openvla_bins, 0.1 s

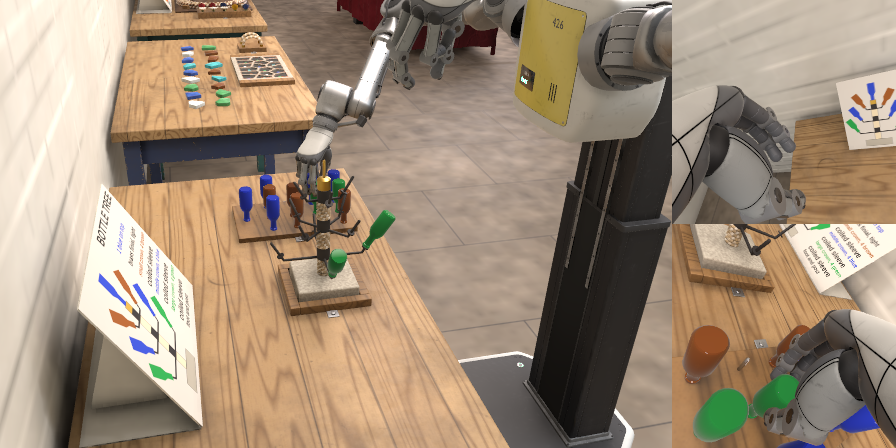R -50 -94 1678, -1 87 49, -53 41 -74, 26, tips 15 28 134, 26 70 135, 7 71 136, -11 43 69. L 109 -197 842, -12 80 59, 79 -29 54, 39, tips 14 -23 134, 26 -78 136, 7 -78 136, -11 -43 71. Base. Camera 1577, 1 -88 -48

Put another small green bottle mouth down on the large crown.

128 116 119 126 128 128 27 128 127 129 128 128 128 128 128 128 128 128 127 128 128 128 128 128 128 96 128 128 128 128 128 128 128 128 128 128 128 128 128 128 128
